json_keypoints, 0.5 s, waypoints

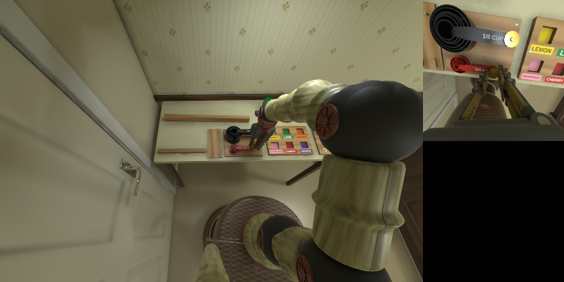R 443 13 75, -1 0 -100, 29 -96 0, 23. Camera 39 197 865, 46 4 -89, 10 -100 0
{"arm": {"points": [444.7, 13.2, 195.4, 437.0, 33.4, 75.4, 449.4, -8.0, 75.4]}}

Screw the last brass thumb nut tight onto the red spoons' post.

{"arm": {"points": [444.7, 15.3, 196.0, 435.3, 40.4, 76.0, 450.8, -11.0, 76.0]}}
